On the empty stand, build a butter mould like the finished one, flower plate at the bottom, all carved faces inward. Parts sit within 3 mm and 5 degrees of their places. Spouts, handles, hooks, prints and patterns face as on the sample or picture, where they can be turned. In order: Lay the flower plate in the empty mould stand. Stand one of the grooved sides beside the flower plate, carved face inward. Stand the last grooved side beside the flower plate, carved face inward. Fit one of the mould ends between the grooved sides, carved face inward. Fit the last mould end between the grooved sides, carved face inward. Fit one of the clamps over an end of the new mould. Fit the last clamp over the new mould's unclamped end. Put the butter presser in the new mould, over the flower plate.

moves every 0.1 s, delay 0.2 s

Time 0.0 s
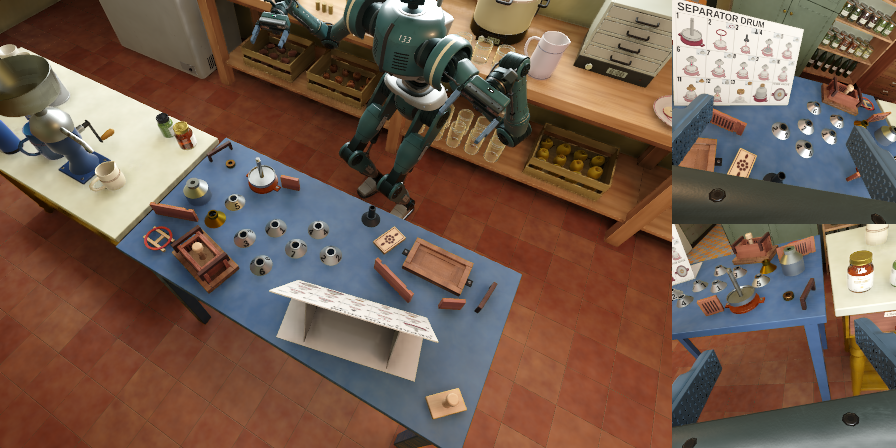C557 R428725606469533411406504534110e492760678 L576675438432537437428480566110e643722485

hold
R500497500 L500497500
R500491500e500491500 L500491500e500491500
R500482500e500482500 L500482500e500482500
R500476500e499477500 L500476500e500476500
R500474500e497476501 L500474500e501474499
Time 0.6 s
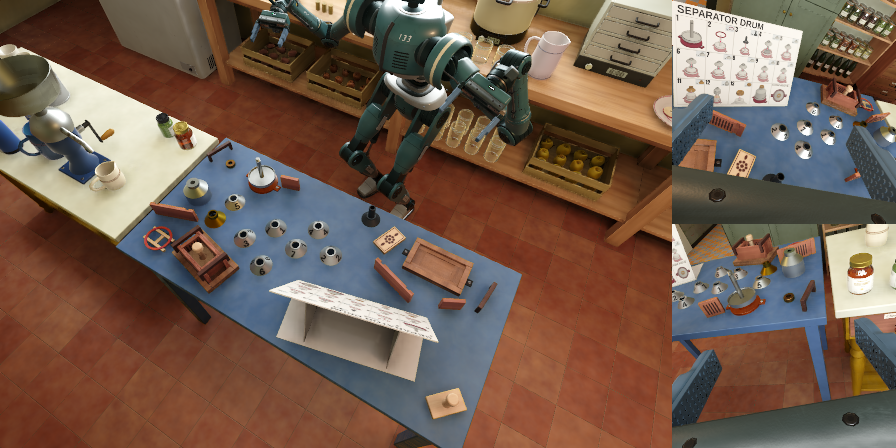C557 R428722606469533411406504534110e492759678 L576672438432537437428479566110e643720485

R500477500e499478501 L500477500e500477500
R500480500e500479500 L500480500e500480500
R500484500e503482499 L500484500e499484501
R500491500e504488498 L500491500e499491501
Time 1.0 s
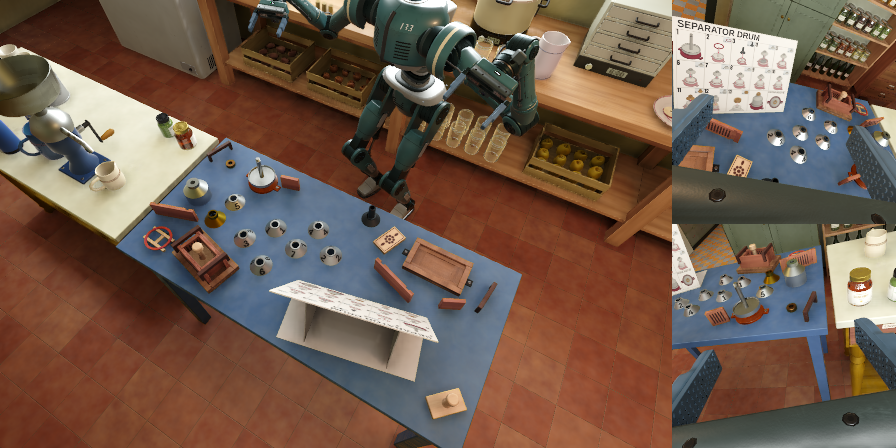C557 R428711606469533411406504534110e491748678 L576662438432537437428479566110e643709485

hold
hold
hold
hold
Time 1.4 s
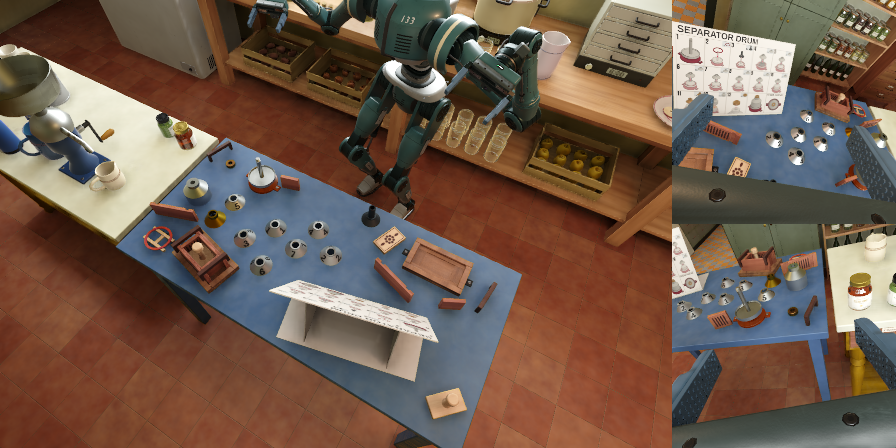C557 R428708606470533411406504534110e492743677 L576659438432537437428479566110e643705485

hold
B502501504
B508504512
B516508523
B524512533
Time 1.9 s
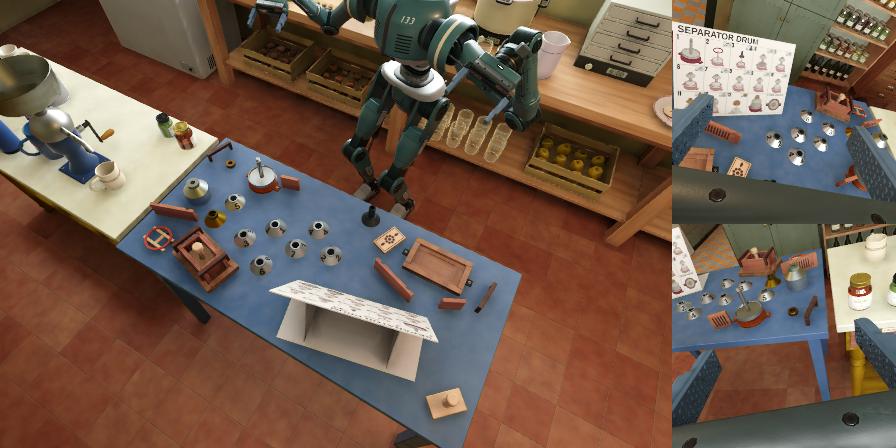C557 R428708605470533411406504533110e492743677 L577659438432537437428480566110e643705485

B531516543
B537519552
B542522561
B546525568
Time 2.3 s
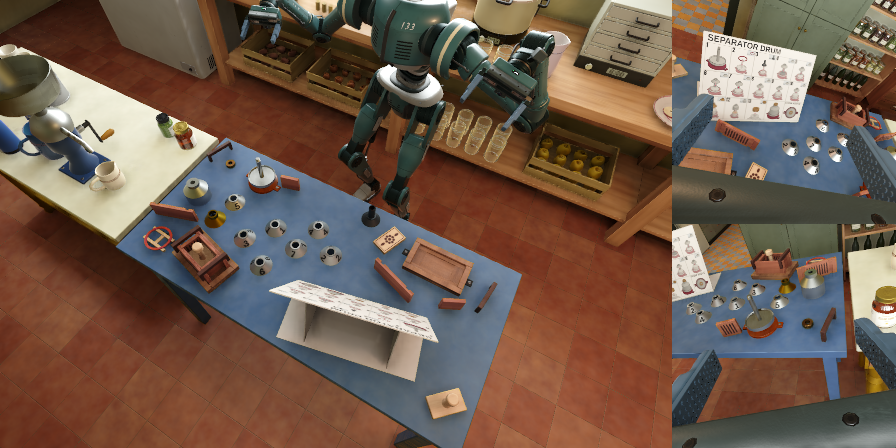C557 R424708577480533408403504522110e477743651 L590658428439537430421480557110e652705482

B550528572
B552529576
B554530578
B554530580
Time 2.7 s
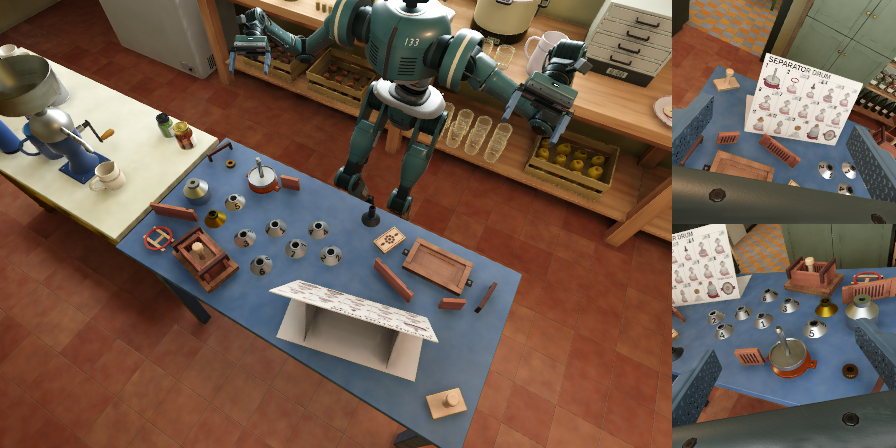C557 R424708525500533406400504502110e460743607 L617659413455537419411480540110e668705479

B554530579
B552529576
B550528573
B546526568
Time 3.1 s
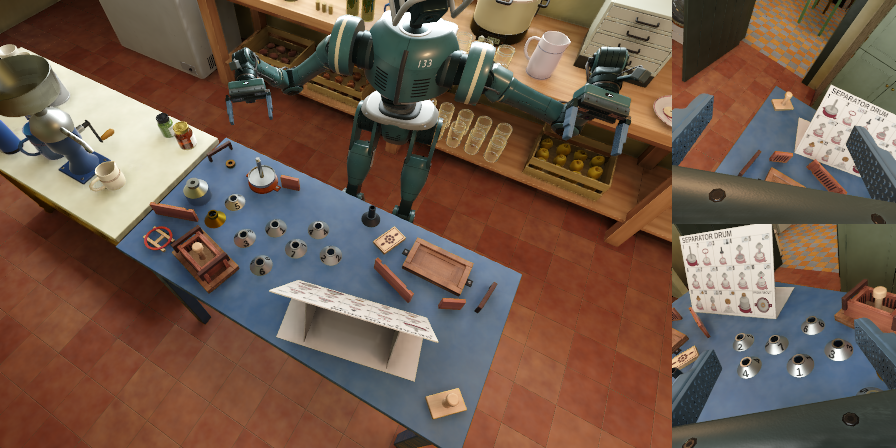C557 R437708467522533408403504478110e452743555 L651659404476537411404479518110e685705480

B542523561
B537520553
B531516545
B524512535
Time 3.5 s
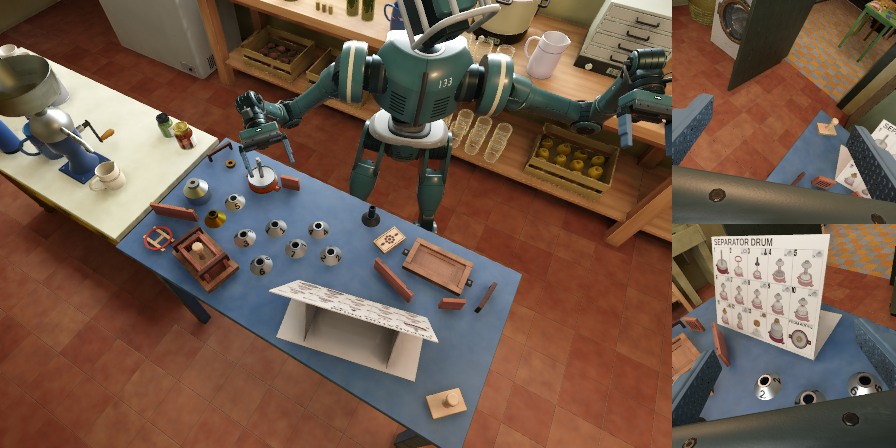C557 R458708422540533414409504459110e455743514 L681659402494537407402479498110e698705483

B516508524
B509504513
hold
hold
